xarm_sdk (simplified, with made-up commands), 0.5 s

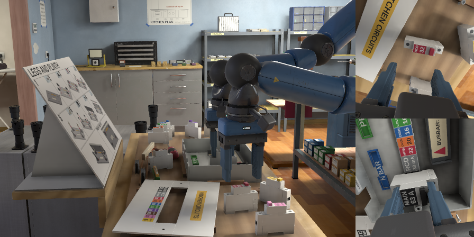R 628 42 86, 0 0 -100, -99 -11 0, 41. L 599 316 116, 0 0 -100, -96 -29 0, 59. Base. Camera 679 1156 414, 7 -98 -20, -100 -7 -1
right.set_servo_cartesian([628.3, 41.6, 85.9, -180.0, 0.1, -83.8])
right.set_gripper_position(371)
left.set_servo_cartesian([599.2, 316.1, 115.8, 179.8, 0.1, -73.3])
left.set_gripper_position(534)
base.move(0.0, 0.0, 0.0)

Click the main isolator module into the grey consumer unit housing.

right.set_servo_cartesian([629.0, 41.8, 76.5, -180.0, 0.1, -83.8])
right.set_gripper_position(283)
left.set_servo_cartesian([599.0, 316.1, 115.9, 179.8, 0.1, -73.3])
